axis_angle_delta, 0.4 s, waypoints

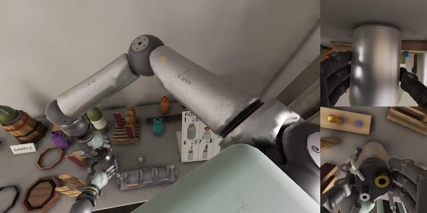R 473 78 166, 0 0 -100, -4 -100 0, 55, tips 0 -37 145, 23 31 146, 0 36 147, -23 31 146. L 466 79 66, 77 -50 -40, 54 84 0, 67, tips 0 45 145, 23 -39 146, 0 -40 146, -23 -38 146. Base. Head -30 50. Camera 121 -37 783, 55 -32 -77, -50 -87 0

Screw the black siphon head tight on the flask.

right position: 0.0 0.1 -0.1; rotation: 0.00 -0.01 -1.00 50.9; gripper: 4.0; thumb: 0.0 0.5 -0.1; index: 0.0 -0.1 0.0; middle: 0.0 -0.5 -0.1; ring: 0.0 0.0 0.0
left position: 0.0 0.0 0.0; rotation: -0.35 -0.83 0.44 0.2; gripper: 5.2; thumb: 0.0 -3.1 -0.7; index: 0.0 1.8 -0.3; middle: 0.0 1.9 -0.3; ring: 0.0 1.7 -0.3
base: 0.0 0.0 0.0
